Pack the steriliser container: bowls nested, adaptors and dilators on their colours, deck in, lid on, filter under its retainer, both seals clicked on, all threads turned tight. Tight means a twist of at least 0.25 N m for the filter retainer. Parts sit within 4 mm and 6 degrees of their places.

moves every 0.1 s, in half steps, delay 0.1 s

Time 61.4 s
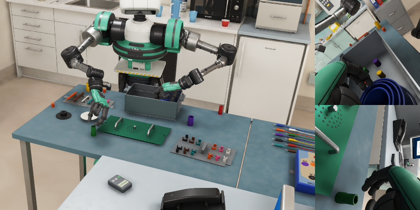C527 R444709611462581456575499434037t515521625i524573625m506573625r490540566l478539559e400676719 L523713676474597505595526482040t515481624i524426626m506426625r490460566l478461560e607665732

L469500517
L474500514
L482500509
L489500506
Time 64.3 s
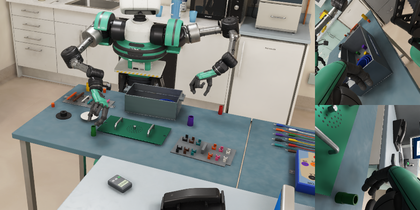C527 R444709611462581456575499434037t515521625i524573625m506573625r490540566l478539559e400676719 L574701680490599487598508481040t515481624i524426626m506426625r490460566l478461560e611633757

L597522501493498493500
L591522500491500493500
L577522500493500493500
L549526499497498493500
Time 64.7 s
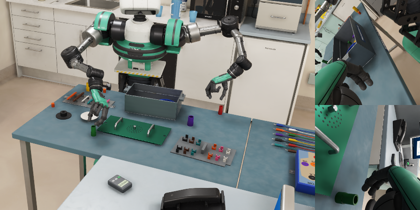C527 R444709611462581456575499434037t515521625i524573625m506573625r490540566l478539559e400676719 L594706679495598481598502481040t515481624i524426626m506426625r490460566l478461560e611633758

L522530499
L506520501498500498500
hold
hold
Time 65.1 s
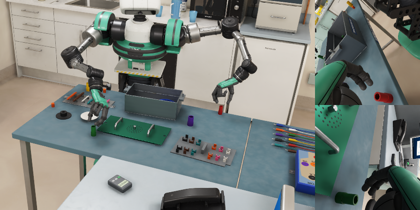C527 R444709611462581456575499434037t515521625i524573625m506573625r490540566l478539559e400676719 L599711679497598479598499482040t515481624i524426626m506426625r490460566l478461560e611634757

L498498500
hold
hold
R500500498500498502500
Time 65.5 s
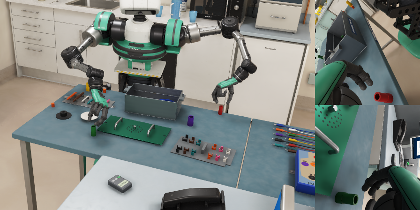C527 R444709611462581456575499434037t515521625i524573625m506573625r490540566l478539559e400676719 L599711679497598479598499482040t515481624i524426626m506426625r490460566l478461560e611634757

hold
R500498500
hold
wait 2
R500516500t500507500i500495500m500495500
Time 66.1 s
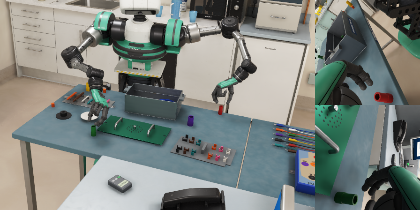C527 R444709611461581455576500435037t515521625i524573625m506573625r490540566l478539559e401676719 L599711679497598479598499482040t515481624i524426626m506426625r490460566l478461560e611634757

R500532500500502500500
R500538500t500507500i500494500m500495500e502510502 L500500500
R500530500t500505500i500494500m500495500e500506502
R500518500t500505500i500494500m500495500
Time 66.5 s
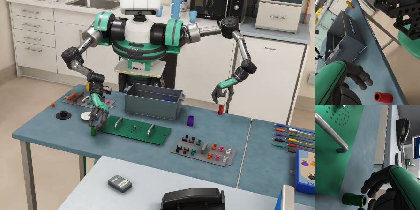C527 R444716611461581456575500434022t515529625i524566626m506567625r490540566l478539559e401678719 L599711679497598479598499482040t515481624i524426626m506426625r490460566l478461560e611634757

R500506500500500498500t500505500i500494500m500495500
Rt500505500i500494500m500495500
Rt500500499i499499500m500495500
Rt500505498i499497499m500499499
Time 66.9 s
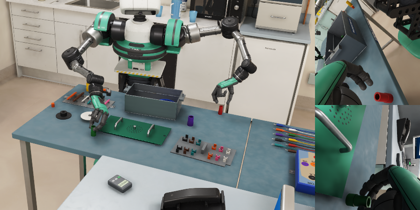C527 R444717611462581456575499434016t515531625i524561626m506562626r490540566l478539559e401678719 L599711679497598479598499482040t515481624i524426626m506426625r490460566l478461560e611634757

R500498502t501511497i499495498m500497498r500500498l501500499
R503480507t501516496i499493498m500496498r500500497l501500497
R510460514t502515496m500495498r500500497
R524452538i499492498m500494498r500500497l501500497
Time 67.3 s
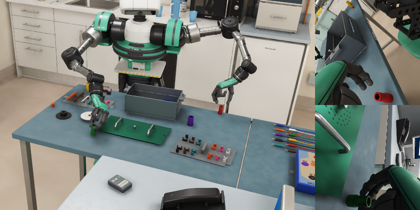C527 R445713612462581456575499434014t515533624i524561626m506562625r490540564l479540557e400677719 L599711679497598479598499482040t515481624i524426626m506426625r490460566l478461560e611634757

R541456565500498500500t502513496r500500497
R550460581500496500500t502514496i498491497m499494497r500500497l500500498
R554460585t502515495m499493497r500500497l500500498
R556460586500498500500l500500498
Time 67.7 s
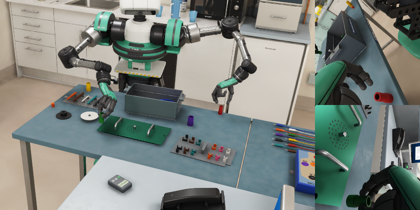C527 R455704628463581454576499435013t515533624i524561626m506561625r490540560l479540554e395678723 L599711679497598479598499482040t515481624i524426626m506426625r490460566l478461560e611634757

R558460586r500501497l500501498e491492503
R556460586502498500500l500501498
R556458586502496502500
R556458586r500501499l500501499
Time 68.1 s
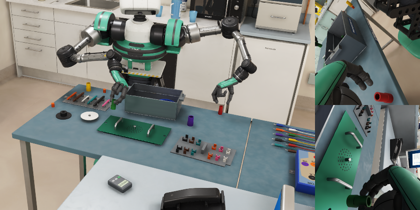C527 R467696646463581453578499437013t515533624i524561626m506561625r490541557l479541552e394676723 L599711679497598479598499482040t515481624i524426626m506426625r490460566l478461560e611634757

R556458586502498500500
R556458586502498500500
R558462586500496500500r499501499
R558472586e534490479
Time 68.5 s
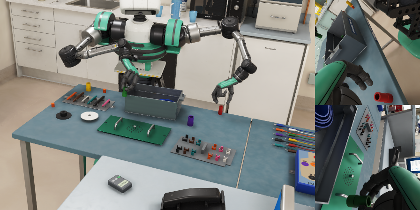C527 R479687664464580452579499439013t515533624i524561626m506561625r490542557l478541551e399675719 L599711679497598479598499482040t515481624i524426626m506426625r490460566l478461560e611634757

R552492581502498500500e536494479
R538530558502498500500
R521568534
R508584513
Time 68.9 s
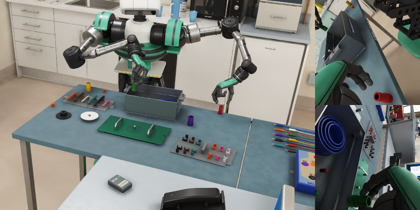C527 R487693677465581452580499440013t515533624i524561626m506561625r490542556l478542551e403678718 L599711679497598479598499482040t515481624i524426626m506426625r490460566l478461560e611634757

R501584504
R500568502
R500548500
R500524500
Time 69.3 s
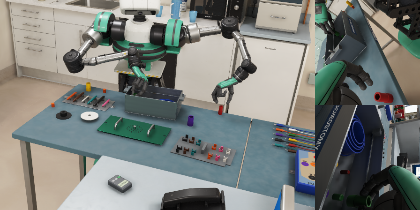C527 R487707677465581453580499440013t515533624i524561626m506561625r490542556l478542551e402684722 L599711679497598479598499482040t515481624i524426626m506426625r490460566l478461560e611634757

hold
hold
hold
R500498500502500498500
R500500498505500495500
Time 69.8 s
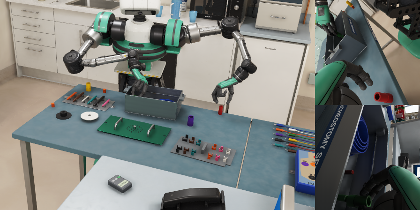C527 R487708677465581453580500440013t515533624i524561626m506561625r490542556l478542551e401685722 L599711679497598479598499482040t515481624i524426626m506426625r490460566l478461560e611634757

R498500498507500491500
R496500499510500489500
R498500500510500489500
R500502500507500491500
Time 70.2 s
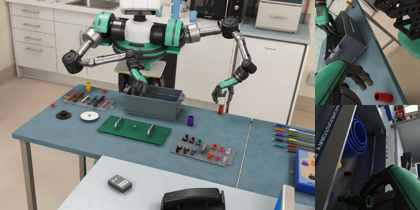C527 R487709677471586458580498440013t515533624i524561626m506561625r490542556l478542551e400685724 L599711679497598479598499482040t515481624i524426626m506426625r490460566l478461560e611634757

R498504500505500495500
R498506500
R500510500
R500512500
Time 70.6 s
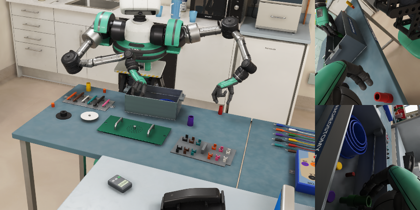C527 R487710677473588460580497440013t515533624i524561626m506561625r490542556l478542551e399686725 L599711679497598479598499482040t515481624i524426626m506426625r490460566l478461560e611634757

R500510500
R500510500
R500510502e496498501
R500510502
